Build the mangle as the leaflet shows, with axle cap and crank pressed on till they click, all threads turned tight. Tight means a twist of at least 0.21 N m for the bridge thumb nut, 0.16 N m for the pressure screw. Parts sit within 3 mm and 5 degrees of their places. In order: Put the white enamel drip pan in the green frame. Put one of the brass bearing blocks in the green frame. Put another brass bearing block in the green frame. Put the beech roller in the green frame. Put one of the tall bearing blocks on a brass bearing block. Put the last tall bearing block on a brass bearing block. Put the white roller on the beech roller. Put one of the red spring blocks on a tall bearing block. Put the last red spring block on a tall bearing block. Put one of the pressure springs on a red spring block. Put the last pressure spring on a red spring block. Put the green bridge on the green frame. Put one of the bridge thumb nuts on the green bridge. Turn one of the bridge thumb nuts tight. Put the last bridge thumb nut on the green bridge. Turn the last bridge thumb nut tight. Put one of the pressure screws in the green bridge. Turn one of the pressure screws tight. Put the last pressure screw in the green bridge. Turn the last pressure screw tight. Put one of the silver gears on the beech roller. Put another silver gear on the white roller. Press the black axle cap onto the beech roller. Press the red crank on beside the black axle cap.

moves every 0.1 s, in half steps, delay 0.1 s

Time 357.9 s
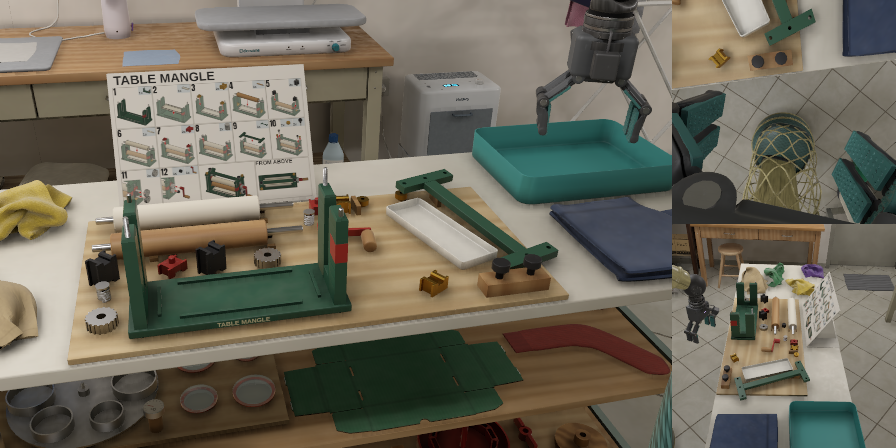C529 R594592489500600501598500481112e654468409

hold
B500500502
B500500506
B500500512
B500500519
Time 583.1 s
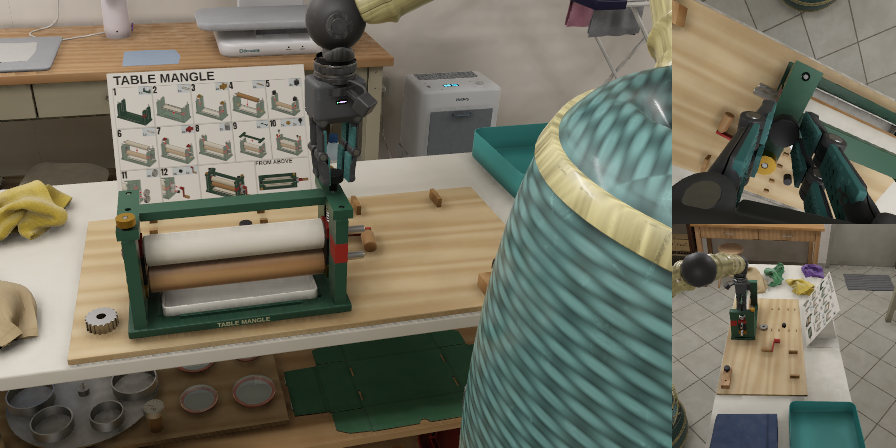C529 R502614501500600500407500464028e611507505

R498500498500612500500
R498500498502612500500e469446463
R498500498502612500500
R500500498502610500500
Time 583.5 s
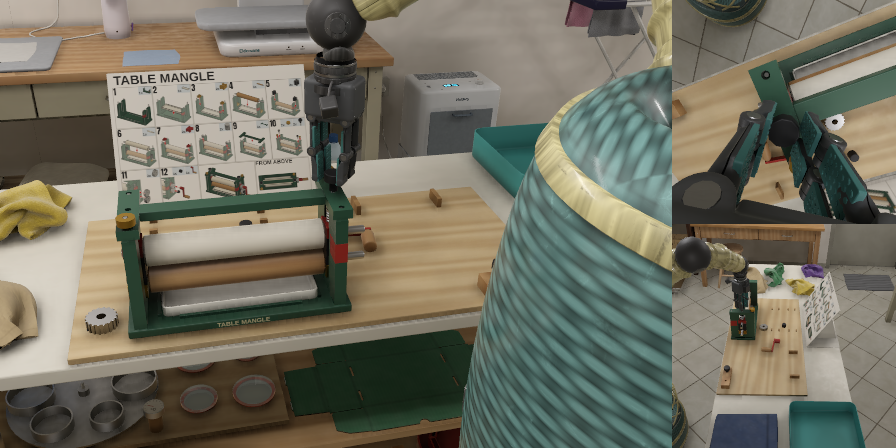C529 R502614501500600500413500550028e606496498

R500500498502610500500e454440451
R500500498502610498500
R500500498500610498500
R500500498502610498500e438442439
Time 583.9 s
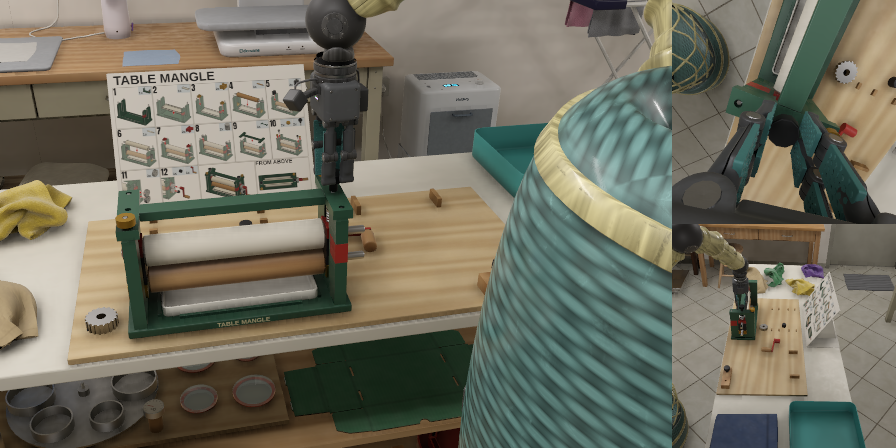C529 R501614501500600500479500598028e596483488

R500500498502610498500
R500500498500610498500
R500498498502612498500e427454430
R500498498502610498500
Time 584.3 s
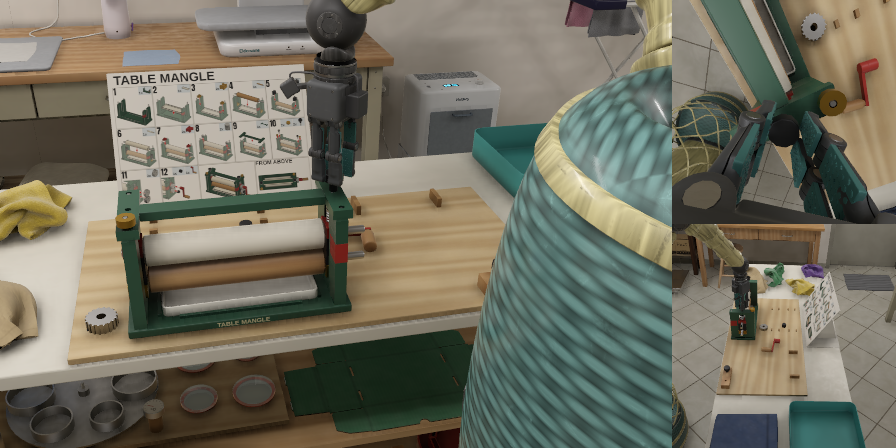C529 R501614501500600500558501581028e583472474

R500498498502610498500
R500498498502610498500
R500498498502610498500e425478432
R500498498502610498500
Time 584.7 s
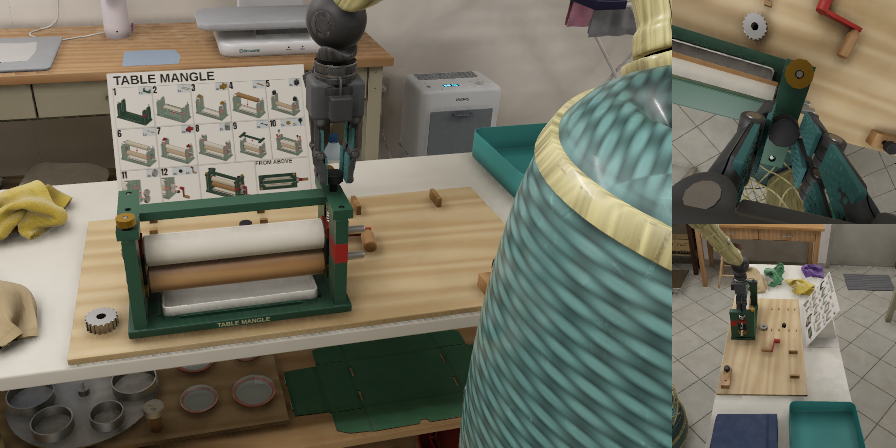C529 R501614501500600499599500511028e567465459

R500498498502610498500
R500498498502610498500
R500498498502610498500e426500434
R500498500500608498500
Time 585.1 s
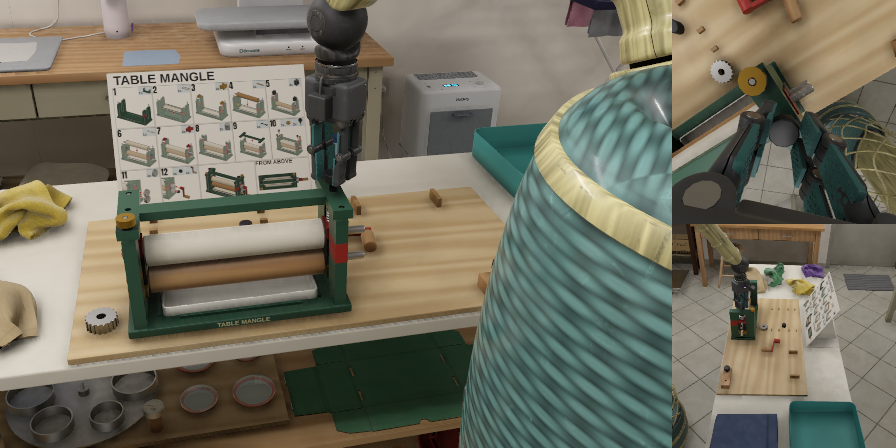C529 R502614500499600500574500433028e551462445

R500498500500608498500
R498498500502610498500
R498498500502610498500e419520433
R498498500502610498500
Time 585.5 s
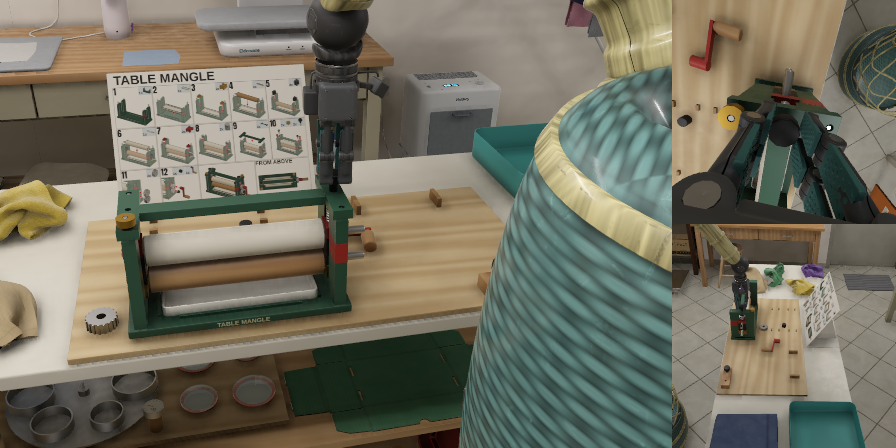C529 R502614500499600499501499400028e535464432

R500496500502610498500
R498496500502610498500e420534435
R498496500502604498510
R498496502502566500500
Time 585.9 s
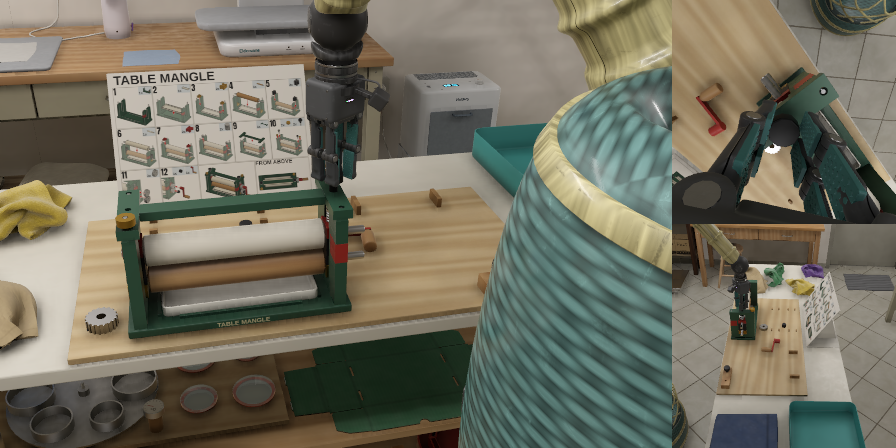C529 R502614500499600499426499433028e519470419

R500498500502524498500
hold
hold
hold
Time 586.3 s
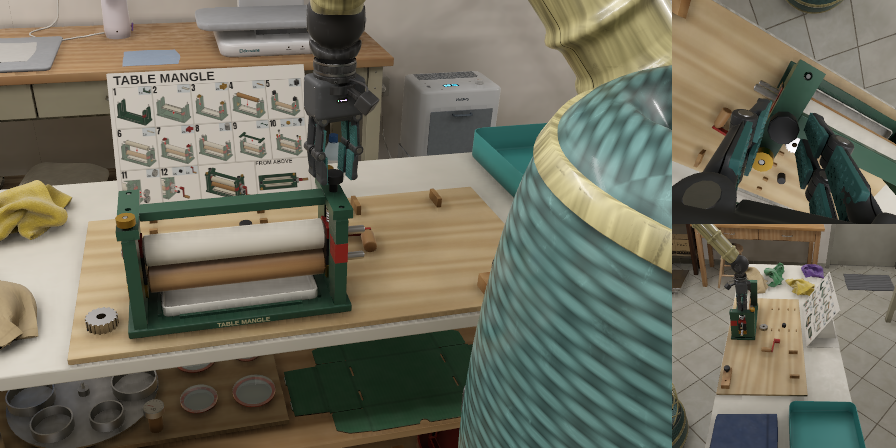C529 R501614500500600500409500458038e512474414

hold
R500500498500456500500
R502500500500414500500
R504500502500398500500
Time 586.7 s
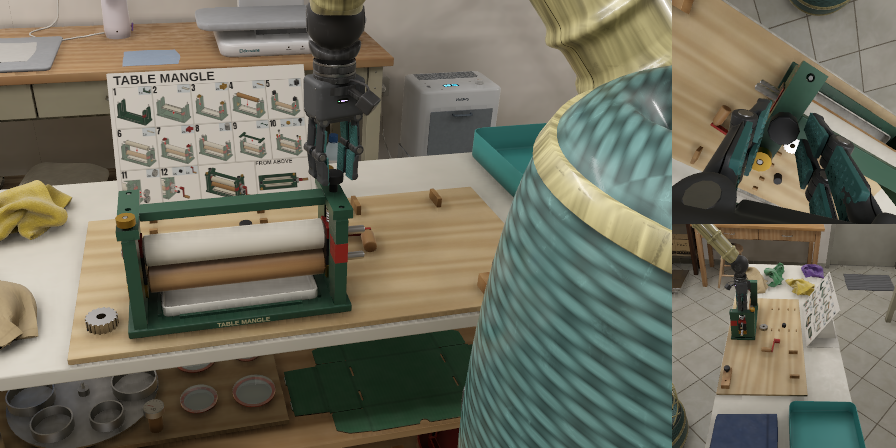C529 R501614500500600500416500446038e515472416

R502500500498396500500e576466559
R498500498498396500500
R498500498500396500500
R500500500500398500500
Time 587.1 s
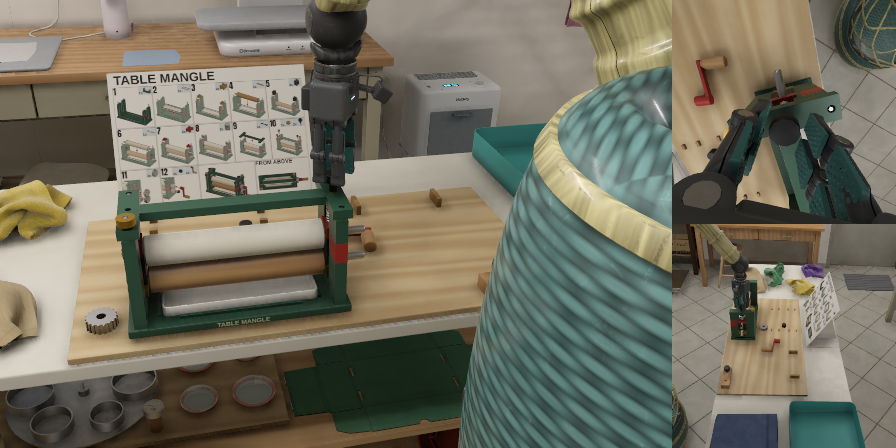C529 R501614500500600500479500402038e530465428

R500498500498398500500e576486561
R500500498498398500500
R500500500500396500500
R500500498500396500500
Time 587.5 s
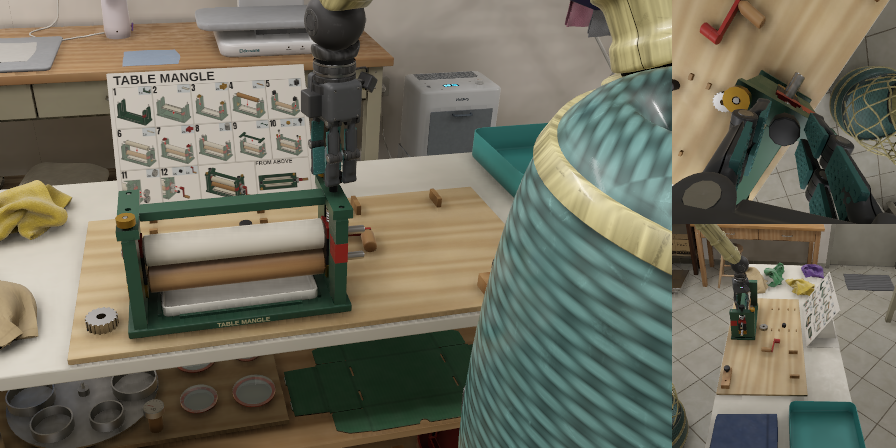C529 R501614500500600500554500416038e545462440

R500500498498398500500e572504564
R500500498498398500500
R500500500498398500500
R500500498500398500500e570518564
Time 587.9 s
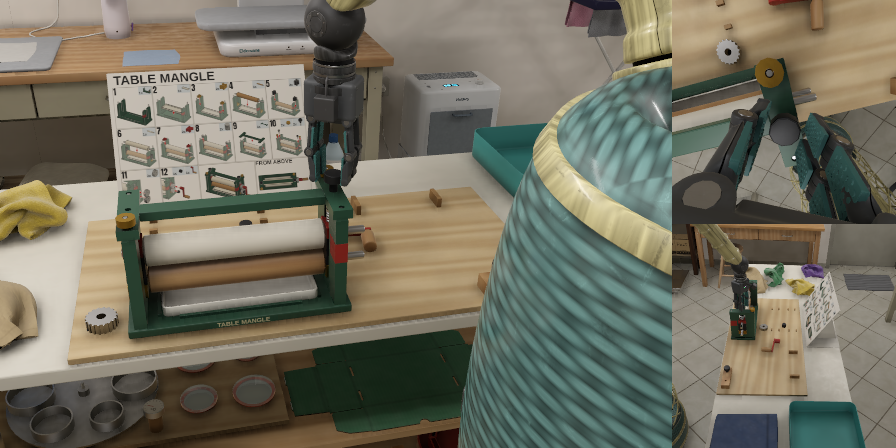C529 R501614500500600500598500479038e560463453

R500498498500398500500
R500500500498396500500
R500502500498398500500
R500502498500398500500e566538565
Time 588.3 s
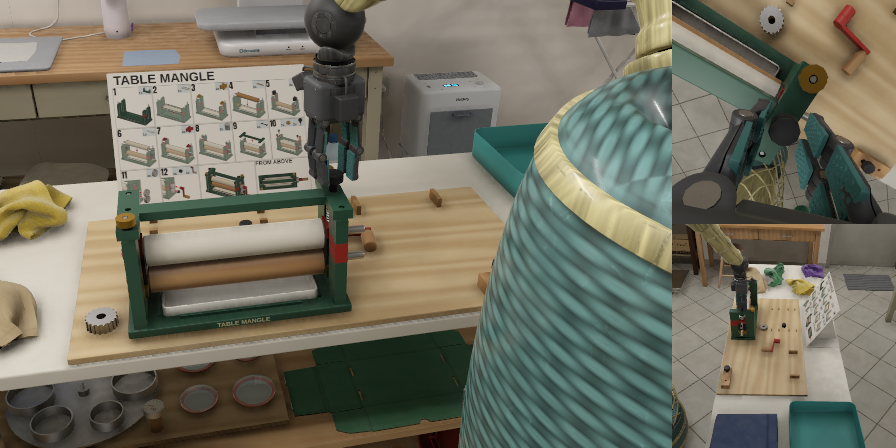C529 R501614500500600500584500554038e575468467

R500500498500396500500
R500498498498396500500
R500500498498398500500
R498500498500398500500e557554558
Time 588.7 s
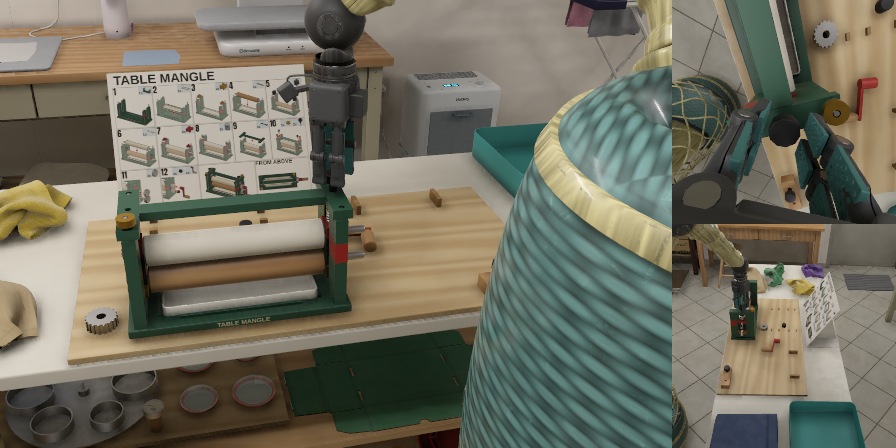C529 R502614500500600500521500598038e589477481

R498500498500398500500
R500500500498396500500
R500500498498396500500e544558547
R500500498498396500500
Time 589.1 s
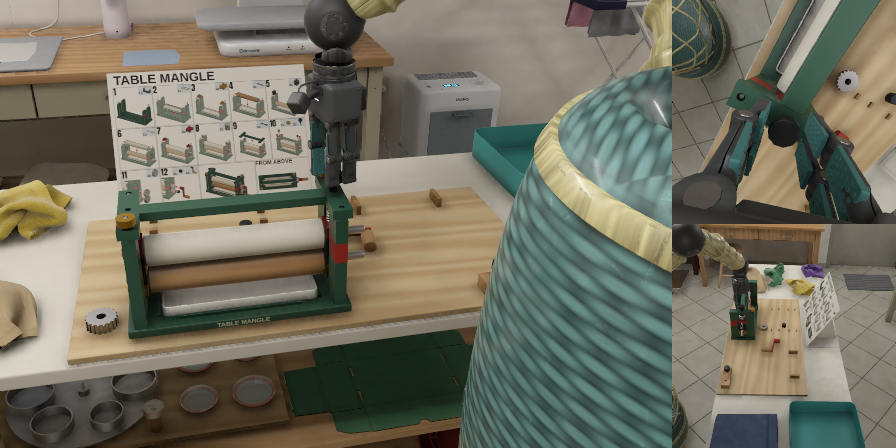C529 R501614501500600500446500584038e600489492

R500500498500404500500
R500500498500442502500e521532522
R500500498500480500500
hold
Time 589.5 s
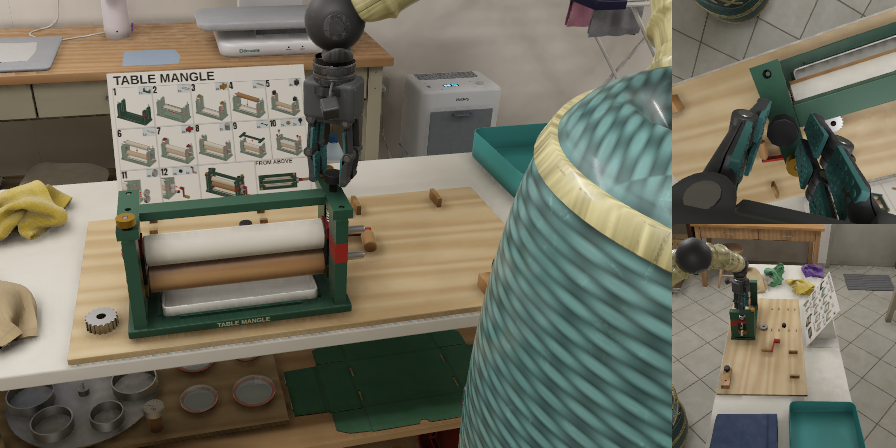C529 R501614501500600500406500535038e607499500

R498500498500500500479
hold
hold
hold
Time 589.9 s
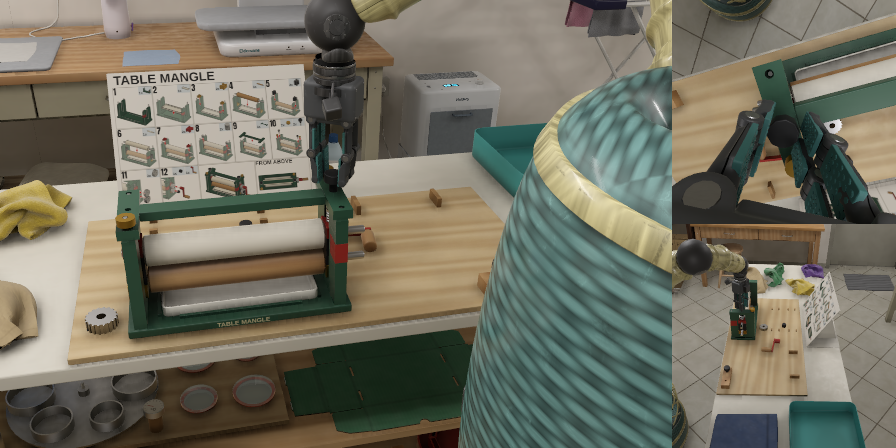C529 R502614500500600500406500533029e607499500

R500498500500508500500
R500498500500546500500
R500498500500586500500e474456471
R500498498502604500500e465448462
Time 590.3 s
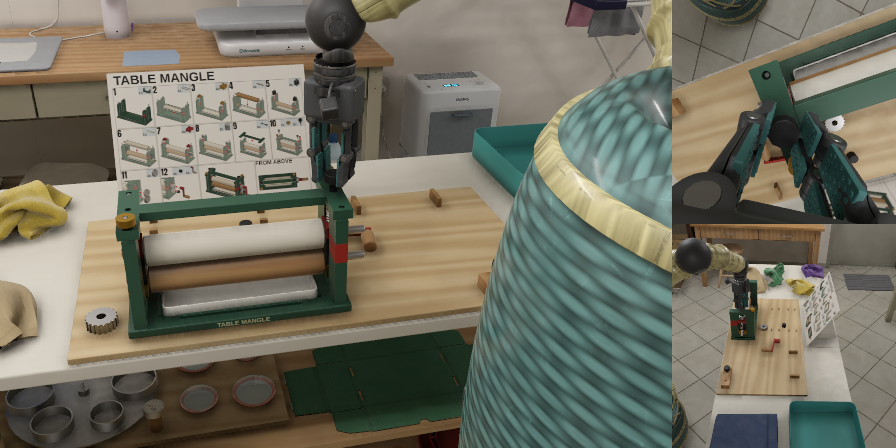C529 R502614501500600500411500546028e606497499

R500498498502606498500
R500498498502608498500e451440447
R500498498502608498500
R500498498500606498500
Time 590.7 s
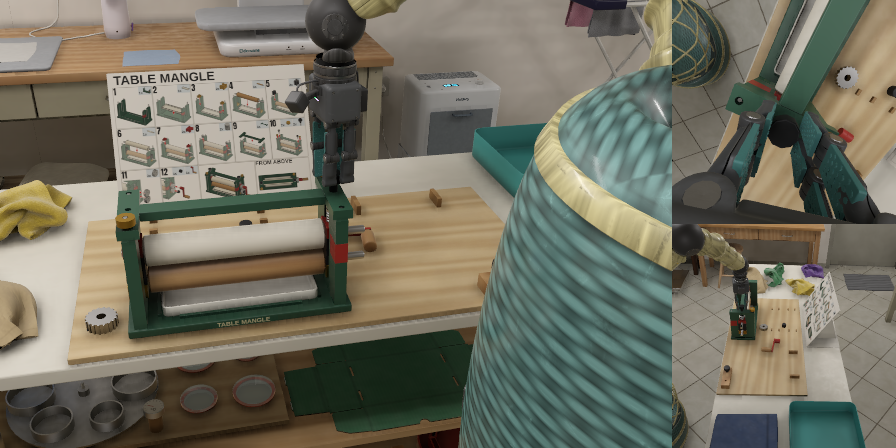C529 R501614501500600500471500596028e598485489

R502498498502606498500e440444439
R502498498502608498500
R502498498500608498500
R500498498502606498500e429458432
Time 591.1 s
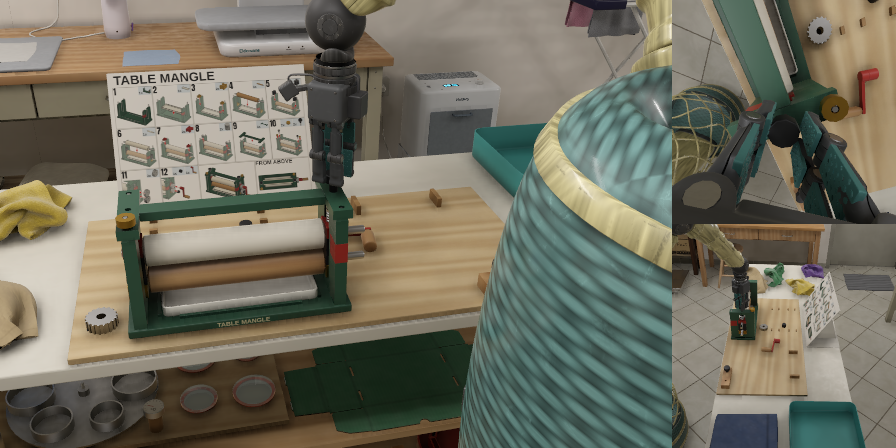C529 R501614501500600500550500587028e585474476

R500498498502606498500
R500498498502606498500
R500498498502608498500
R500498498502608498500e430478434
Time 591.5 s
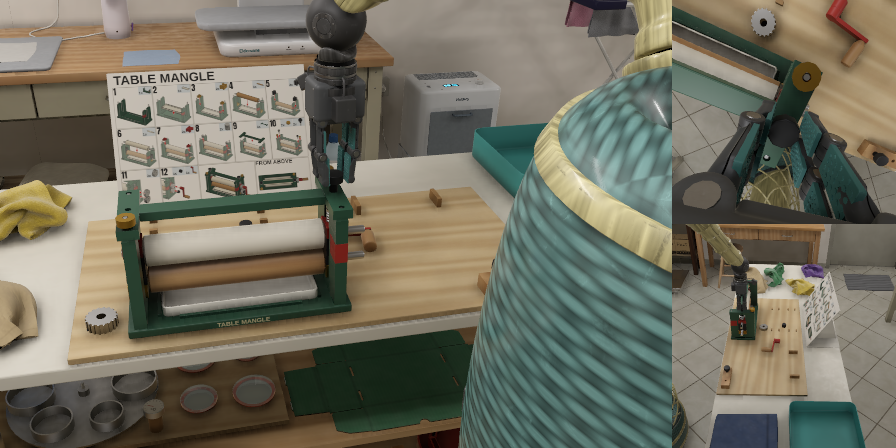C529 R501614501500600499597500524028e570466462

R500498498502606498500
R500498498502606498500
R500498498502606498500
R500498498502608498500e428498438
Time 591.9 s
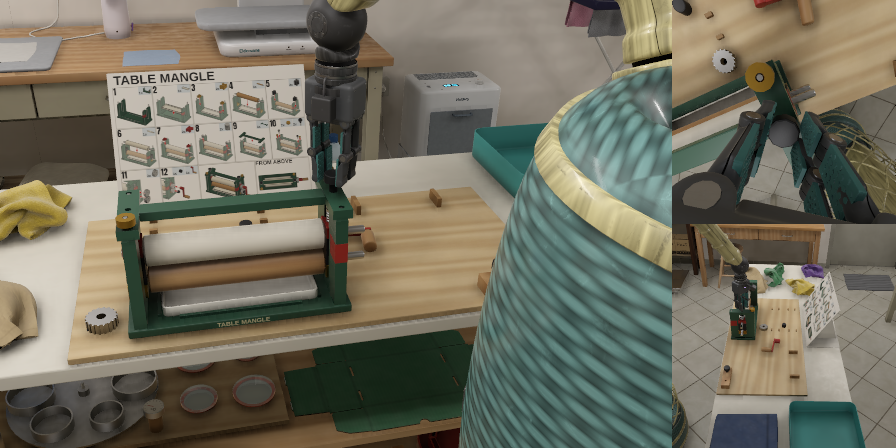C529 R502614501500600499584500446028e555462449

R500498500502608500500
R500498500500608500500
R500498500500602500500
R498500500502564500500
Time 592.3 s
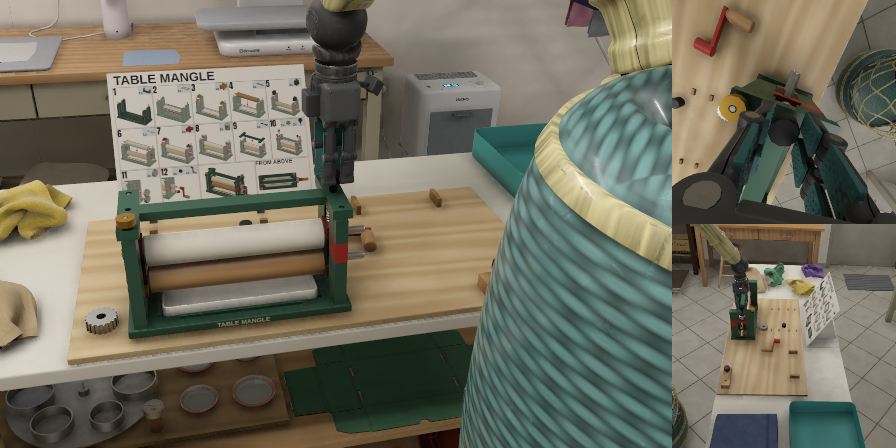C529 R501614500499600500530500405029e540463436

R500500500502524498500
hold
R500500500500502500500
R500500500500506500500
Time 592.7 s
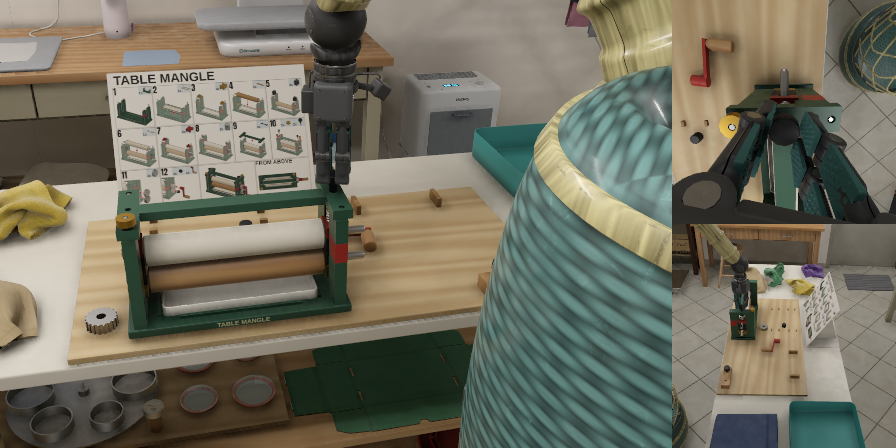C529 R501614500500600500492500400028e533464430

R500500500500528500500
R500500500500548500500
R498500500500536500500
R500502500500516500500
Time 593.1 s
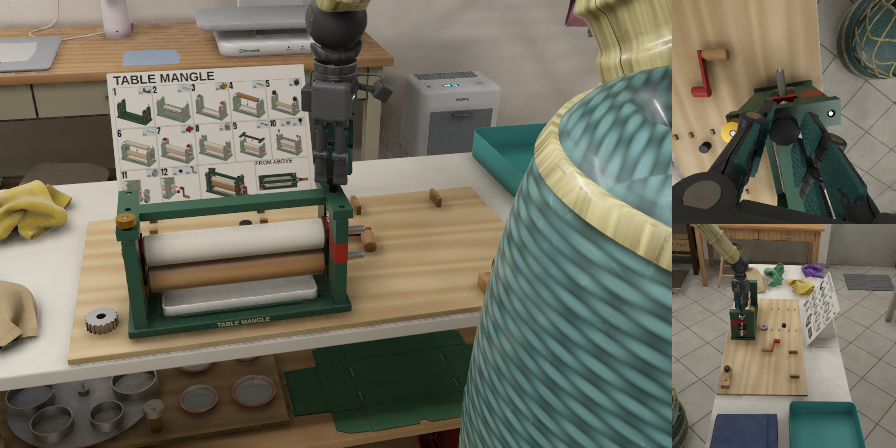C529 R501614500500600499474499403028e530465428

hold
hold
R500502500500502500511
hold
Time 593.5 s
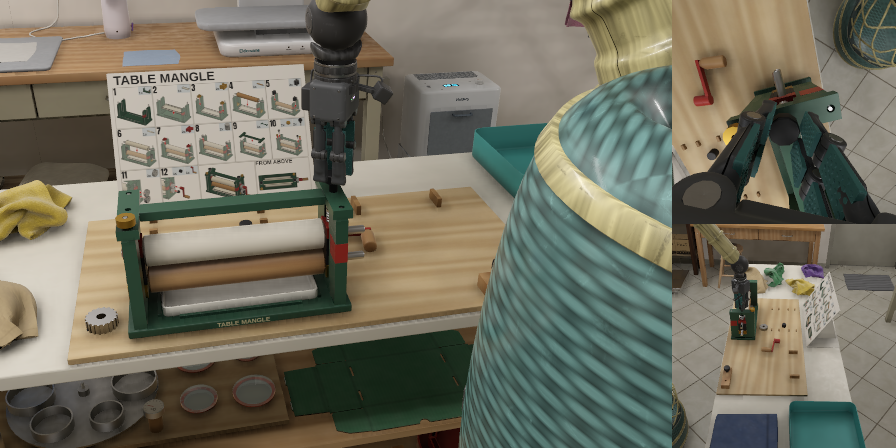C529 R501614500500600499469499405028e529466427

hold
R500500500
R500488500
R500468498500498500500e516486482
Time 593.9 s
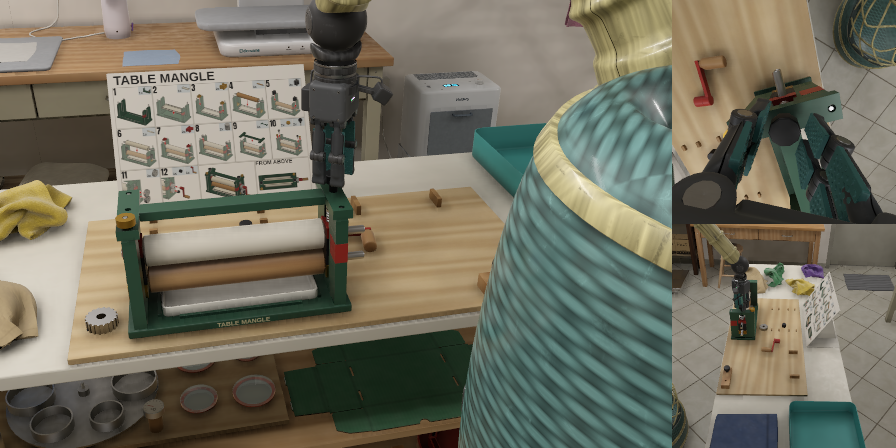C529 R501614500500600499468499405039e529466427

R508460499500488500500e531480486
R522468501500470500500e547478502
R543490505500450500500e564476529
R559510507500432500500e581478555
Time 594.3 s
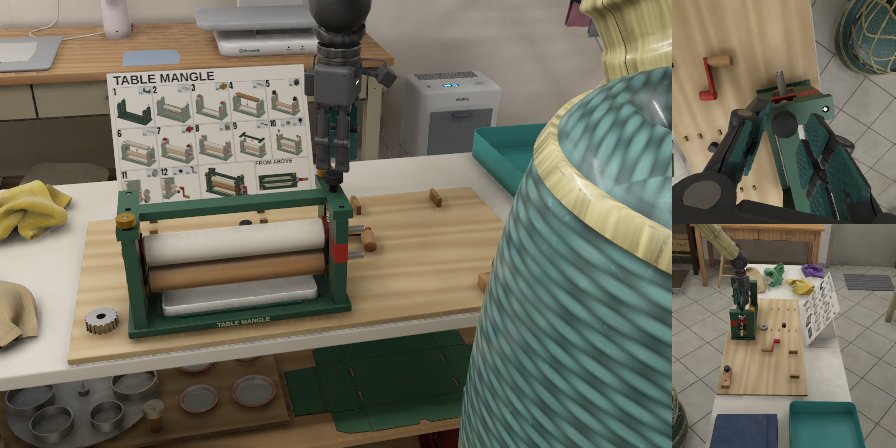C529 R504608500500600500478500402039e535462425

R569524508500422500503
R571532508500420500500
R569534506500418500500
R569534506500418498500
